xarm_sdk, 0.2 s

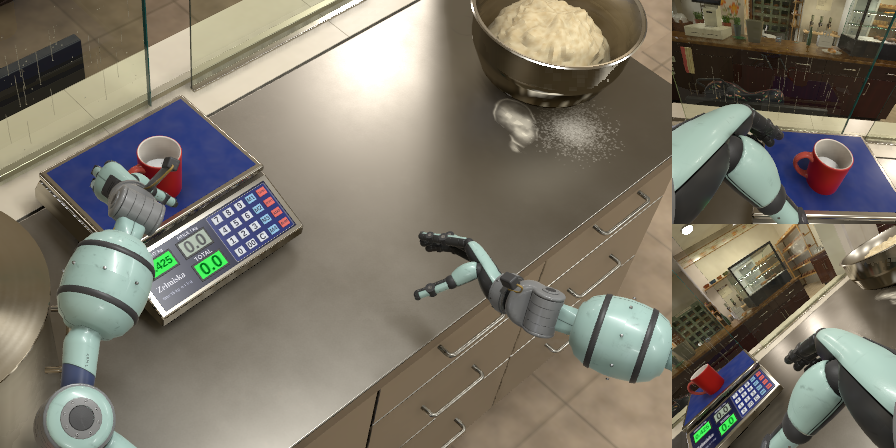R 569 30 237, 8 92 -39, 100 -9 0, 96, tips 15 -12 123, 21 106 124, 4 106 126, -12 107 121. L 646 500 286, 56 -31 -77, -49 -87 -1, 96, tips 15 12 123, 21 -106 124, 4 -106 125, -13 -107 122. Camera -562 249 1675, 64 -4 -77, 4 -100 8
right.set_servo_cartesian([569.3, 29.6, 237.3, -179.6, -67.1, 84.6])
right.set_gripper_position(850)
right.move_thumb(14.7, -12.0, 123.0)
right.move_index(21.2, 105.7, 124.2)
right.move_middle(4.0, 105.8, 125.7)
right.move_ring(-12.1, 106.5, 121.2)
left.set_servo_cartesian([646.4, 499.8, 286.4, -179.5, -39.7, -29.7])
left.set_gripper_position(850)
left.move_thumb(14.9, 12.4, 122.9)
left.move_index(21.5, -105.9, 124.2)
left.move_middle(4.1, -106.1, 125.2)
left.move_ring(-12.7, -107.3, 121.7)

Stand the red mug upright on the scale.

right.set_servo_cartesian([569.9, 29.5, 236.9, -179.5, -67.1, 84.5])
right.move_thumb(14.9, -12.2, 122.9)
right.move_index(21.2, 105.9, 124.3)
right.move_middle(4.1, 106.0, 125.7)
right.move_ring(-12.0, 106.6, 121.2)
left.set_servo_cartesian([644.5, 499.5, 286.6, -180.0, -39.3, -29.5])
left.move_thumb(15.0, 12.5, 123.3)
left.move_index(21.4, -105.9, 124.3)
left.move_middle(4.1, -106.3, 125.2)
left.move_ring(-12.6, -107.2, 121.8)
